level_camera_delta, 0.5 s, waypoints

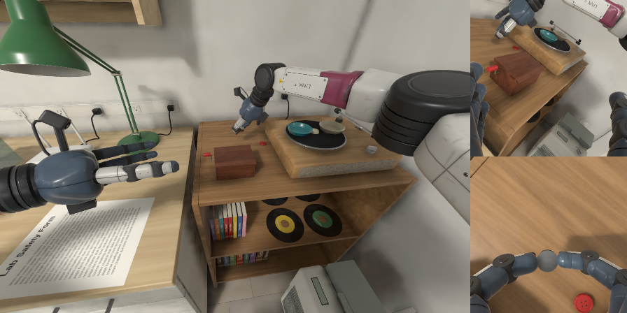R 23 310 571, -33 88 34, 63 -6 77, 17, tips 0 -19 129, 23 93 136, 0 15 131, -23 92 137. L -147 193 237, 80 19 58, 60 -38 -71, 126, tips 0 76 145, 23 -74 147, 0 -74 147, -23 -74 147. Camera 370, 0 62 79, 100 0 0

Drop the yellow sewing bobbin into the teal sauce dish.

R565424484500500501485t500502499i500500500m500497499r500500499 L500499500500500500500
